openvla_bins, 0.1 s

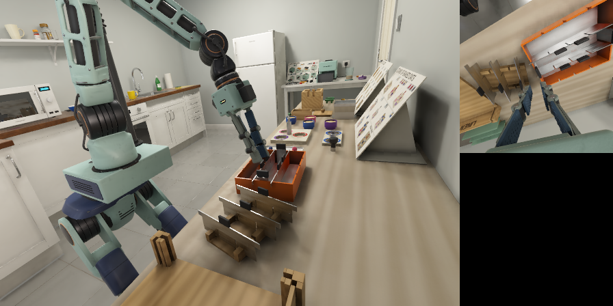R 75 -2 581, 41 90 12, 59 -37 71, 24. Base. Camera 366, -13 -92 -37

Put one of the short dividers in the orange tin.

127 136 116 129 134 131 44 128 128 128
